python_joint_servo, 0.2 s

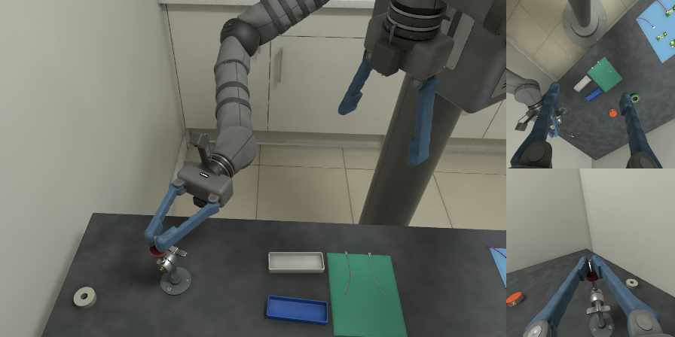R joints 58 20 -85 84 -31 -40 -65, 720 78 965, 86 52 -1, 52 -86 0, 6. L joints 109 48 -82 125 -110 125 -138, 376 177 1130, 0 0 -100, -9 100 0, 124. Camera 770 484 1522, -34 -61 -72, -87 49 0
right.servo_j([1.015, 0.341, -1.475, 1.460, -0.539, -0.704, -1.134])
right.gripper.move(0.006)
left.servo_j([1.901, 0.836, -1.429, 2.181, -1.925, 2.180, -2.414])
left.gripper.move(0.124)

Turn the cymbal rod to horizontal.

right.servo_j([1.015, 0.337, -1.484, 1.460, -0.556, -0.716, -1.146])
right.gripper.move(0.000)
